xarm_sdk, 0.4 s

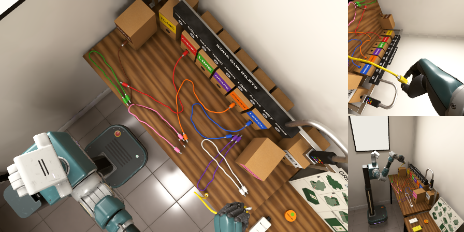R 419 -445 647, 75 -21 -63, 27 96 1, 3, tips 14 34 123, 16 60 124, 7 45 62, -10 43 56, -22 42 51. Base. Camera 406 -183 1338, 6 6 -100, 75 -66 1
arm.set_servo_cartesian([419.2, -445.0, 647.4, 179.5, 51.0, 163.9])
arm.set_gripper_position(29)
arm.move_thumb(13.9, 34.2, 122.7)
arm.move_index(15.7, 60.2, 124.4)
arm.move_middle(6.9, 44.6, 62.3)
arm.move_ring(-10.5, 42.9, 55.7)
arm.move_little(-22.2, 42.1, 50.9)
base.move(0.0, 0.0, 0.0)

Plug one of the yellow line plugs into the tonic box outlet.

arm.set_servo_cartesian([499.8, -413.4, 691.1, 179.1, 52.2, 174.4])
arm.set_gripper_position(0)
arm.move_thumb(18.3, 63.3, 109.0)
arm.move_index(21.5, 31.0, 109.3)
arm.move_middle(6.8, 44.7, 62.3)
arm.move_ring(-10.7, 43.2, 55.5)
arm.move_little(-21.6, 41.7, 51.2)
